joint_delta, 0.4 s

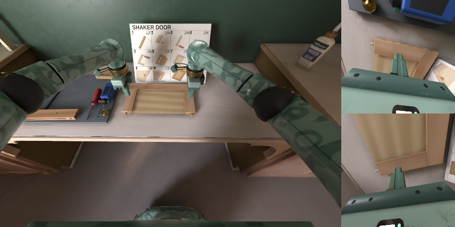R joints 82 9 -65 55 100 -116 -10, 629 -95 828, 0 1 -100, 100 -3 0, 0. L joints 91 25 -86 58 113 -102 -27, 641 213 829, 0 0 -100, 100 -3 0, 0. Torso joints 245. Base. Head 0 53. Camera 181 0 1270, 60 0 -80, 0 -100 0

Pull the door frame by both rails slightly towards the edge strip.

R490470503423453552426500 L475478504452471531467501 B500500500
